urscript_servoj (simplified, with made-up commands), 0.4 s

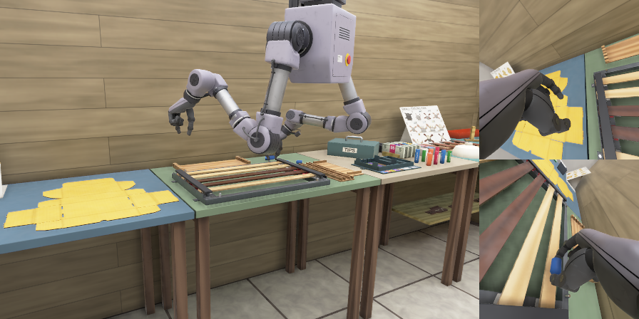R joints -28 6 125 25 -60 -48, 320 -241 75, 17 -11 -98, 72 69 5, 13, tips 14 27 124, 22 66 125, 5 44 63, -12 43 55, -28 40 51. L joints 1 11 134 9 -97 8, 429 299 260, 0 0 -100, -100 -1 0, 26, tips 15 -18 124, 23 -75 125, 5 -43 74, -11 -40 66, -27 -38 59. Torso joints 731. Base. Camera -503 1341 462, 53 -82 -22, -84 -54 0
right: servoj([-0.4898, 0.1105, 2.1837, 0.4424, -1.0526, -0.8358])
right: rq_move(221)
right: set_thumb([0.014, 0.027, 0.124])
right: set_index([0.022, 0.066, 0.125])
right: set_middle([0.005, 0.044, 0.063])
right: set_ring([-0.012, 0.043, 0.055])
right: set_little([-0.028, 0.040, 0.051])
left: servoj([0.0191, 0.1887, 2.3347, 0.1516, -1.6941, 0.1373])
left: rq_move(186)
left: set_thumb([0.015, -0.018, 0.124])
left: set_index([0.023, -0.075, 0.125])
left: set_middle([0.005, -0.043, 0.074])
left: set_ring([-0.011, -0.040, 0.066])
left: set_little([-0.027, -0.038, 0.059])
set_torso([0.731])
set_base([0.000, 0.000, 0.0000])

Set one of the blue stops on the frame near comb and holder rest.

right: servoj([-0.4399, 0.0740, 2.1214, 0.2276, -0.9786, -0.5405])
right: rq_move(254)
right: set_thumb([0.017, 0.040, 0.121])
right: set_index([0.021, 0.054, 0.121])
right: set_little([-0.027, 0.040, 0.051])
left: set_thumb([0.014, -0.019, 0.124])
set_base([0.000, 0.000, -0.0001])
